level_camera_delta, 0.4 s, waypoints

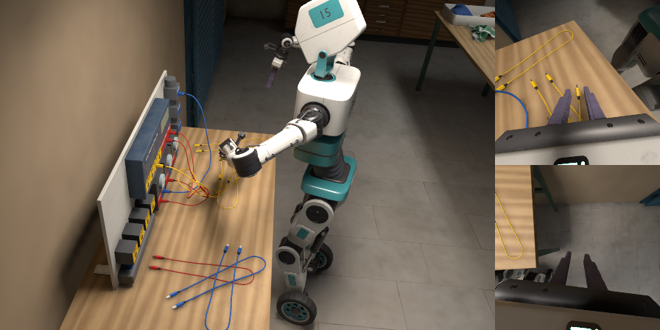R 179 1083 2198, -24 97 6, 26 0 97, 32. L 47 1218 1644, 25 77 59, 92 0 -39, 32. Base. Camera 1274, 3 59 80, 100 -6 0

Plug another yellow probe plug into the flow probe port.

R500500500 L505536510500498500500 B500500500
